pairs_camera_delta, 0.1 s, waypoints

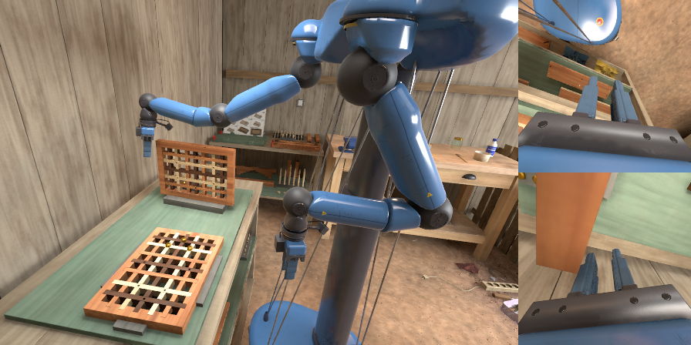R -499 -86 1139, -16 93 32, 32 36 -88, 25. L 83 279 724, -6 92 39, 11 39 -91, 24. Base. Camera 1472, 6 -92 -38

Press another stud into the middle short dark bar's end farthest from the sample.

R: position x=-2 y=-24 z=+48 rotation rx=+0.4 ry=-3.3 rz=+2.4 | L: position x=+0 y=+0 z=+0 rotation rx=-0.1 ry=-0.6 rz=-0.2 | base forward=+0 left=+0 turn_left=+0.0
